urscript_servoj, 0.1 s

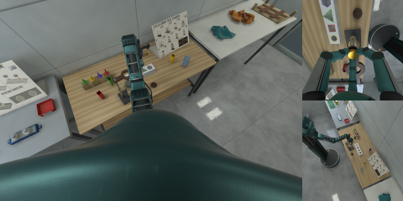R joints -15 41 82 -8 -84 -169, 623 131 295, 0 0 -100, -100 -4 0, 24, tips 0 -19 153, 18 10 154, -18 10 154. Torso joints 770. Base. Camera 91 3 883, 43 2 -90, 6 -100 0
servoj([-0.2657, 0.7186, 1.4349, -0.1469, -1.4657, -2.9490])
rq_move(214)
set_thumb([0.000, -0.019, 0.153])
set_index([0.018, 0.010, 0.154])
set_middle([-0.018, 0.010, 0.154])
set_torso([0.770])
set_base([0.000, 0.000, 0.0000])

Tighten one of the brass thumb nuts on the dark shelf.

servoj([-0.2650, 0.7185, 1.4307, -0.1482, -1.4655, -2.9451])
rq_move(240)
set_thumb([0.000, -0.016, 0.150])
set_index([0.011, 0.006, 0.149])
set_middle([-0.011, 0.006, 0.149])
set_base([0.000, 0.000, 0.0002])
